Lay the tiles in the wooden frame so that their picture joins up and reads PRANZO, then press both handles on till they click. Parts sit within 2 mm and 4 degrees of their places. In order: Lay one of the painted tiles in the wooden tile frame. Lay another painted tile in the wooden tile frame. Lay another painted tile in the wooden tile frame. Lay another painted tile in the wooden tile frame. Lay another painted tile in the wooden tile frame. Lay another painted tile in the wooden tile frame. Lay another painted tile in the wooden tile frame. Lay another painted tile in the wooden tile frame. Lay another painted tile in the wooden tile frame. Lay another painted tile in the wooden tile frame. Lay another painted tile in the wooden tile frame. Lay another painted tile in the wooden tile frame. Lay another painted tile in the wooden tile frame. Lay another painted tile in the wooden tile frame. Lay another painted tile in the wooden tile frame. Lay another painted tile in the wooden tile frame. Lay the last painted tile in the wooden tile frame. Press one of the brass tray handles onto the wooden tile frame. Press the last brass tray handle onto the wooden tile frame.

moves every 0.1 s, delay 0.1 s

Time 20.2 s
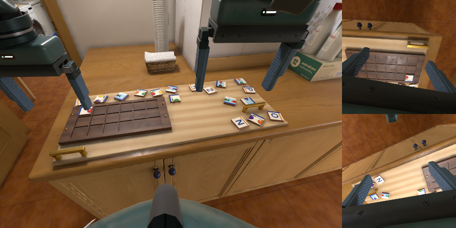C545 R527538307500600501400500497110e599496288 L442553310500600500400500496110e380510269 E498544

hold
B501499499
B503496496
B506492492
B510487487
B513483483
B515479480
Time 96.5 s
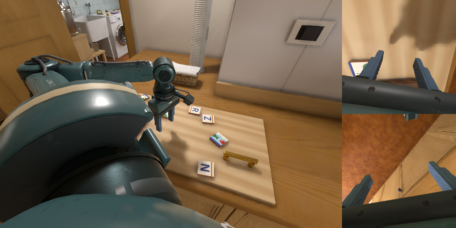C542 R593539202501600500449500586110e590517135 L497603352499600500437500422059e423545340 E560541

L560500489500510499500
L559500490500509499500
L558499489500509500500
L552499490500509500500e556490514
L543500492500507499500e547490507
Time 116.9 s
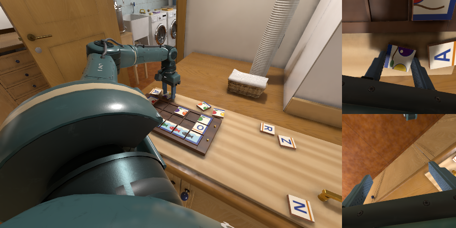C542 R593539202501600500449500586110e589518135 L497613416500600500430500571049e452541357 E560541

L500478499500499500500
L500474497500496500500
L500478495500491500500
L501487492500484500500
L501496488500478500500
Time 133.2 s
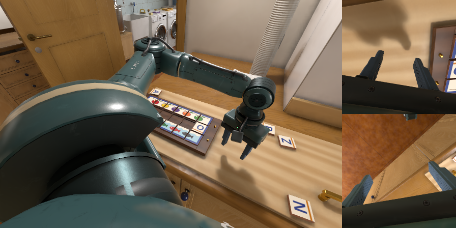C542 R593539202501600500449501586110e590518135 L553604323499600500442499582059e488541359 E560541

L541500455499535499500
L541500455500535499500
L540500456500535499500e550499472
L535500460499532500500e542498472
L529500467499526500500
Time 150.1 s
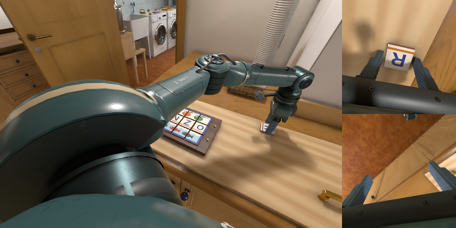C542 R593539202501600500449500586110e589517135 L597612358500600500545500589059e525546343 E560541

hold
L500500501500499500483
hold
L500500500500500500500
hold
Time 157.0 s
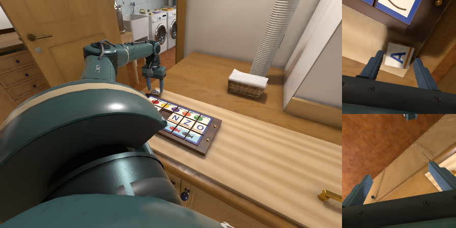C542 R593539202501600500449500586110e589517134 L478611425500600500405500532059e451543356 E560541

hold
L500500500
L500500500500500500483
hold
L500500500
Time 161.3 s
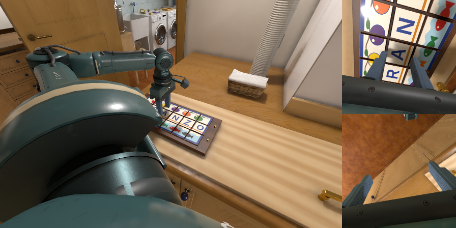C542 R593539202501600500449500586110e589517135 L492604375499600500449500414047e425541342 E560541

L476493492
L467498488500501500500
L457500484
L451500482500501500500e468506456
L448500481
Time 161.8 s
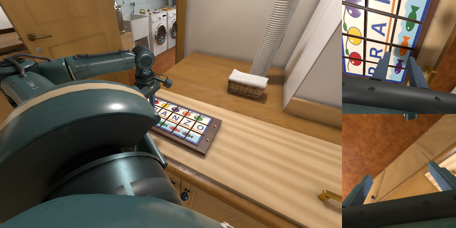C542 R593539202501600500449500586110e589517135 L477600370499600501448500414034e414543329 E560541

L450501482
L455501484500501500500e480501455
L463500486e487503463
L473502490
L483503494
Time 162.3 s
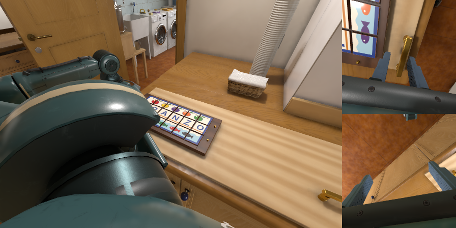C542 R593539202501600500449500586110e589517135 L452600361500600501447501415034e401545304 E560541

L491503497
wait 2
L500500500
L500502500
L499510502
L499518504500499500500
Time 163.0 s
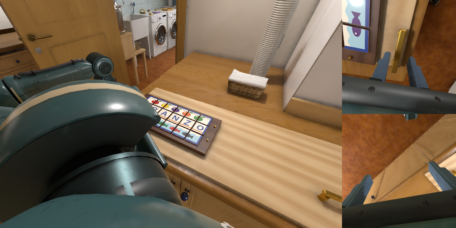C542 R593539202501600500449500586110e589517135 L447601359500600501447500415034e400545300 E560541

L500519504
L500514501
L500507500
hold
L500500500
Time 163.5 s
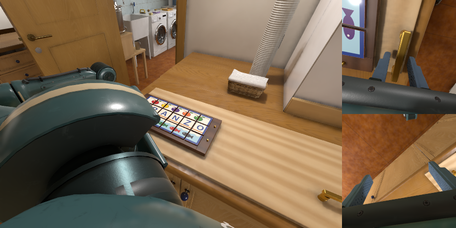C542 R593539202501600500449500586110e589517135 L447609360500600500448500415034e401546301 E560541

L500500500500500500473
hold
hold
hold
hold
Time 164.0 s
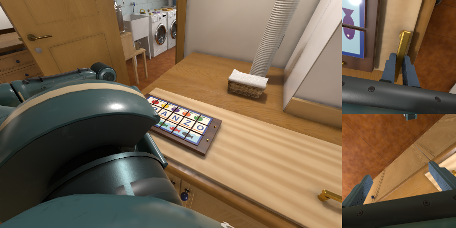C542 R593539202501600500449500586110e589517135 L447609360500600500448500415014e401546301 E560541

hold
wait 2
L500488500e500502499
L500477501500501500500
L501475503500504500500
L502478507500509500500
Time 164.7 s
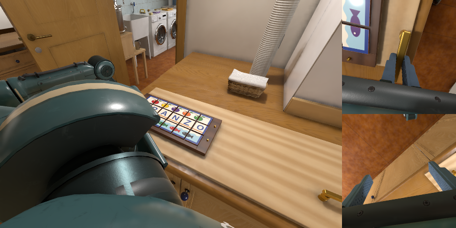C542 R593539202501600500449500586110e589517135 L447604360500600501447500415013e400545301 E560541

L504487513500516500500
L506496518500522500500
L508500523500528500500e507501522
L509500526500532500500e510502526
L509499528500534500500e510500525
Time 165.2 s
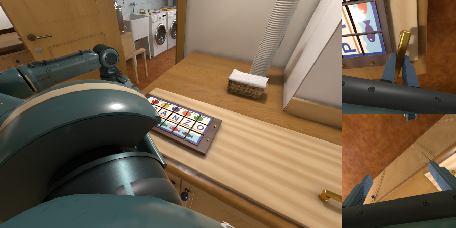C542 R593539202501600500449500586110e589517135 L450598370500600500418500442013e403543309 E560541

L509499527501534500500e511497524
L509500527501535500500e513498525
L509500527501534500500e513499523
L509499527500534500500e514498523
L509499527500534500500e515500522
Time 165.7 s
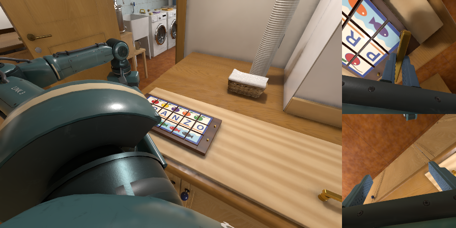C542 R593539202501600500449500586110e589517135 L455598385500600500400500503013e409543322 E560541

L508500524501530500500
L506500520501525500500
L504502514500519500500
L503503510500513500500
hold
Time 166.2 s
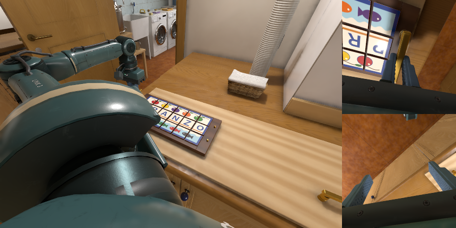C542 R593540202501600500449500586110e589517134 L458599395500600500412500548013e416543332 E560541

L501500501501502500500
hold
L500499500500500500500
hold
L500500500
L499503499
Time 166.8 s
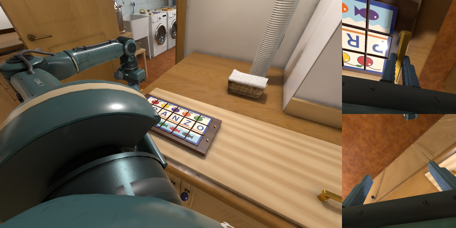C542 R593539202501600500449500586110e589517134 L458600396500600500414500551013e417543333 E560541

L499506499
L499507500
L500506500
L500505500
L500505500
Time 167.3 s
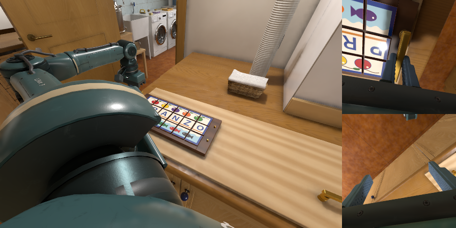C542 R593539202501600500449500586110e589517134 L458603396500600500414500551013e417542333 E560541

hold
hold
hold
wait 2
L500505500
L500509500
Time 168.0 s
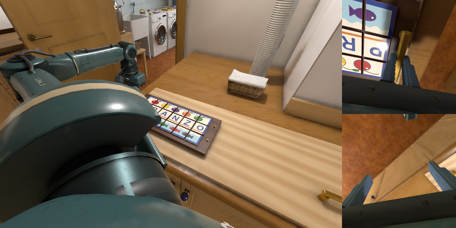C542 R593539202501600500449500586110e589517134 L458604396500600500414500551013e417542333 E560541

L499511500500499501500
L499514500
L499515500
L499513500
L499508500499500500500
L499503499
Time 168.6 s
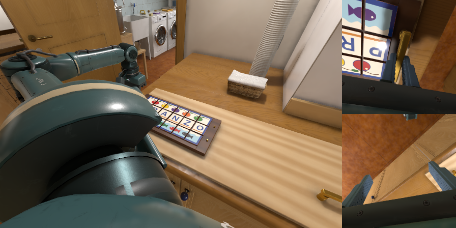C542 R593540202501600500449500586110e589518135 L458605397500600501414499551013e417542334 E560541

L499499499
L499496499
hold
hold
hold
L500499500
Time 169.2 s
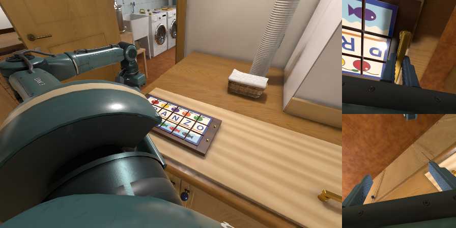C542 R593539202501600500449500586110e589517134 L458604396500600501414499551013e416542333 E560541

L500502501499500500515
hold
hold
L500501500500500500500
hold
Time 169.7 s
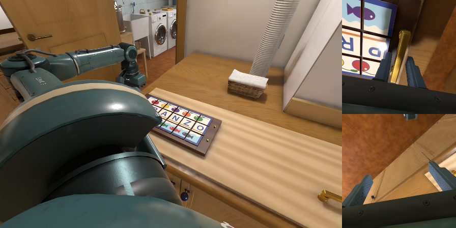C542 R593539202501600500449500586110e589517134 L458605396500600500414500551028e417542333 E560541

hold
hold
L500487500500500500506e499503499
L501476499
L507482495500502500500
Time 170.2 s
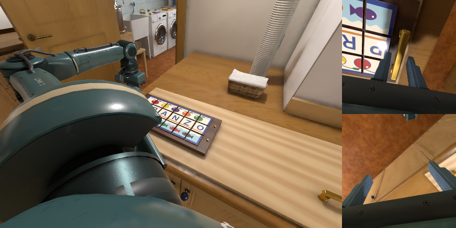C542 R593539202501600500449500586110e589517134 L458601396500600501414499551034e417542333 E560541

L514494490500504500500
L524500484500507500500
L533500477500509500500
L541500471500511500500
L547500467499513500500e510501510
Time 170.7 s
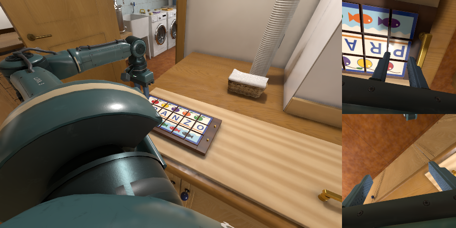C542 R593539202501600500449500586110e589517135 L470598388500600501420499560034e417541333 E560541

L551500465499515500500e514501515
L551500465500515500500e519500518
L551501464500514500500e524499521
L550500465499514500500e528499523
L551500464499515500500
